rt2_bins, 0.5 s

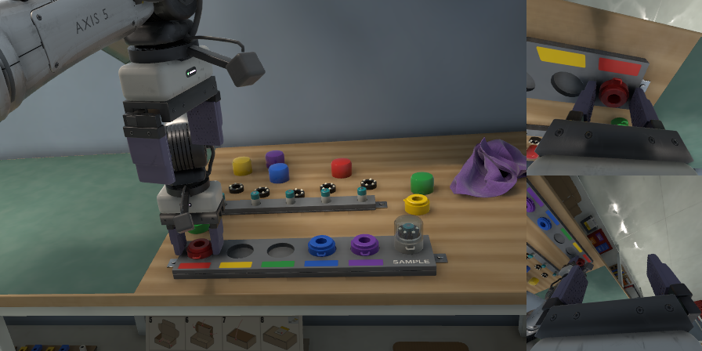R 446 49 292, 0 0 -100, 0 -100 0, 94. L 301 252 35, 0 0 -100, -96 -27 0, 54. Base. Camera 772 -411 500, -41 82 -41, 91 40 -11

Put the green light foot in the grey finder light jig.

0 128 128 128 128 128 128 0 95 180 143 128 127 91 109 128 128 128
